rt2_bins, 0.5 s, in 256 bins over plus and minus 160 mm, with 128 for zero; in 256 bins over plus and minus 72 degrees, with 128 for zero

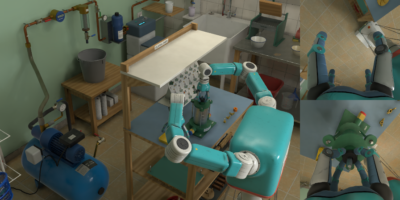R 459 -334 228, 0 0 -100, -92 40 0, 34, tips 0 -23 123, 21 0 124, 0 25 123, -24 0 124. L 417 179 312, 0 0 -100, 0 -100 0, 126, tips 0 73 123, 73 0 123, 0 -73 123, -73 0 123. Base. Camera -155 1532 1486, 39 -74 -55, -88 -47 0

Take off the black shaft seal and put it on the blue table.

0 126 124 180 128 128 128 223 128 135 124 117 128 122 128 117 123 139 128 122 128 128 128 128 128 128 0 128 128 128 128 128 128 128 128 128 128 128 128 128 128 128
